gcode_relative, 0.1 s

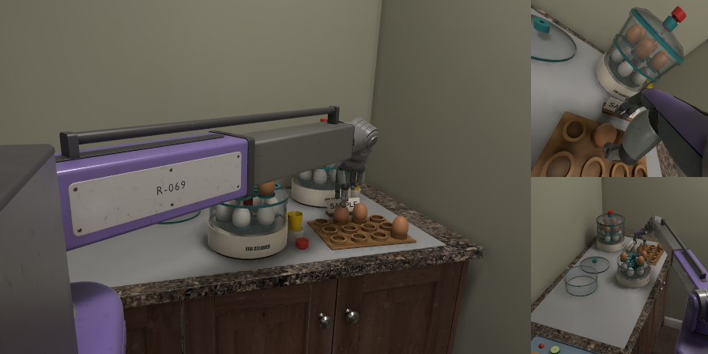R 569 -696 81, 0 0 -100, 94 -34 0, 53, tips 15 13 122, 24 81 123, 6 82 123, -9 31 78, -18 32 70. Base. Camera -388 -167 440, 92 -29 -27, -29 -96 3

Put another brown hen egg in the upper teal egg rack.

G91 G1 X-0.5 Y0.0 Z-10.9 A0.0 B0.0 C0.0 S52.9
